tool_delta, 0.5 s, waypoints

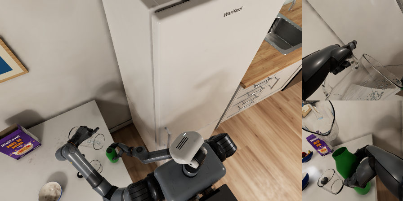R -317 1352 432, -81 46 -37, -42 -1 91, 60, tips 16 10 124, 27 86 124, 6 86 124, -16 82 121. L -417 1155 505, 19 86 48, -33 51 -79, 0, tips 67 -95 79, 25 -42 65, 6 -46 59, -14 -46 62. Camera 2217, -3 84 54, 100 4 0

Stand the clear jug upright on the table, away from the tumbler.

R500500499500500500486t502534493i498480498m500488498r500495499 L431500509507525473500t499500500i500500498m500498498r500498497
